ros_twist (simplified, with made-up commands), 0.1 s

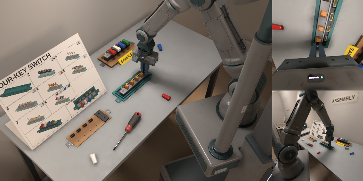R 434 262 48, 0 0 -100, 70 71 0, 8. Base. Camera -538 646 1076, 63 -22 -75, -33 -95 1

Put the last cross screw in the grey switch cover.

twist: {linear: {x: 0.000, y: 0.000, z: 0.000}, angular: {x: 0.00, y: 0.00, z: 0.00}}
gripper: {position: 0.023}
cmd_vel: {linear: {x: 0.000, y: 0.000}, angular: {z: 0.00}}
